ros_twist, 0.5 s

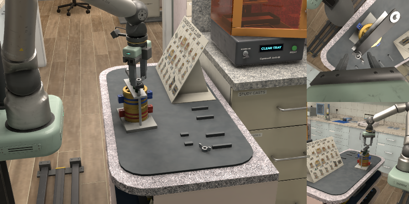R 417 -19 202, 0 0 -100, 60 80 0, 58. Base. Camera 283 -1300 741, 13 89 -44, 99 -15 -3

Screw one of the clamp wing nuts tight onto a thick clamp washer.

twist: {linear: {x: 0.000, y: 0.000, z: -0.001}, angular: {x: 0.00, y: 0.00, z: 1.86}}
gripper: {position: 0.024}
cmd_vel: {linear: {x: 0.000, y: 0.000}, angular: {z: 0.000}}
